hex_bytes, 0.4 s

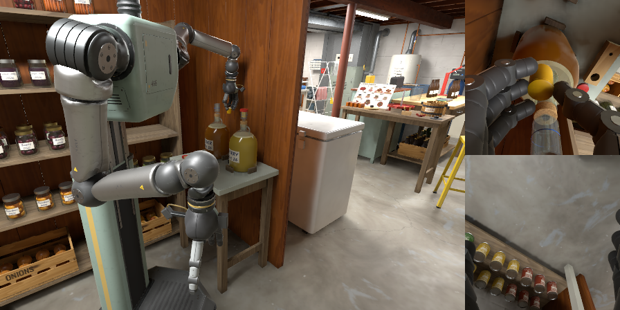R -64 442 475, 0 100 0, 18 0 98, 126, tips 0 -75 145, 23 74 147, 0 74 147, -23 74 147. L -17 260 1524, -6 100 3, -59 -1 -81, 20, tips 0 18 145, 23 -14 146, 0 -20 147, -23 -13 146. Base. Camera 586, 0 35 94, 100 -1 0

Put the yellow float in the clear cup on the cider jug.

8008008008008008000008008008008008008008008008008008008005458824E7813803877F4A8008188068007EE8028007EE8038007F17FF800800800
